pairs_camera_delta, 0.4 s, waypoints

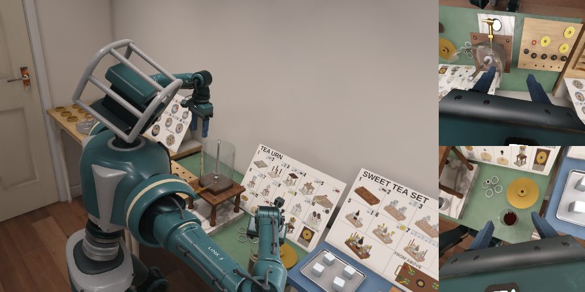R 151 300 1037, 10 52 85, 95 19 -23, 80. L -79 -61 1285, -7 89 45, -57 -41 72, 67. Base. Camera 907, 7 -89 -45

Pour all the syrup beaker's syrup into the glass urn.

R: position x=-20 y=+45 z=+6 rotation rx=+14.4 ry=+2.7 rz=-3.4 | L: position x=-78 y=+13 z=+60 rotation rx=+1.0 ry=-11.7 rz=-5.5
